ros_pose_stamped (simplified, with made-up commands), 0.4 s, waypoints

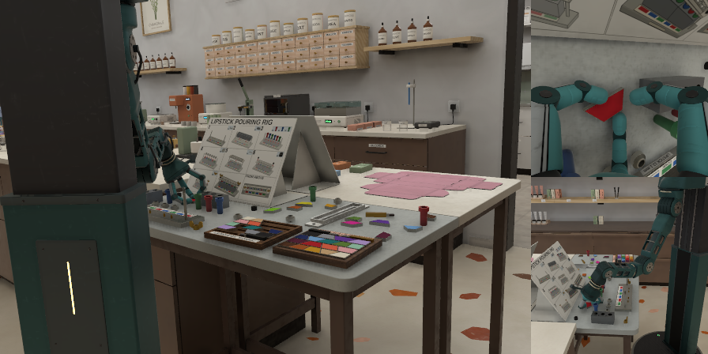R 577 -26 11, -4 -55 -83, -89 -35 28, 31, tips 0 -25 137, 19 11 136, -21 12 137. Base. Camera -947 -469 362, 97 13 -18, 13 -99 -5
pose: {position: {x: 0.5768, y: -0.0261, z: 0.0113}, orientation: {x: 0.811, y: -0.507, z: 0.138, w: 0.256}}
gripper: {position: 0.0308}
thumb: {thumb_x: 0.0000, thumb_y: -0.0245, thumb_z: 0.1371}
index: {index_x: 0.0194, index_y: 0.0112, index_z: 0.1362}
middle: {middle_x: -0.0210, middle_y: 0.0121, middle_z: 0.1374}
base: {forward: 0.0000, left: 0.0000, turn_left: 0.000}

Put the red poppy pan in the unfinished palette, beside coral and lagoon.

pose: {position: {x: 0.5740, y: -0.0282, z: 0.0219}, orientation: {x: 0.808, y: -0.513, z: 0.135, w: 0.257}}
gripper: {position: 0.0110}
thumb: {thumb_x: 0.0000, thumb_y: -0.0182, thumb_z: 0.1331}
index: {index_x: 0.0120, index_y: 0.0074, index_z: 0.1321}
middle: {middle_x: -0.0114, middle_y: 0.0068, middle_z: 0.1312}
base: {forward: -0.0001, left: 0.0000, turn_left: 0.000}
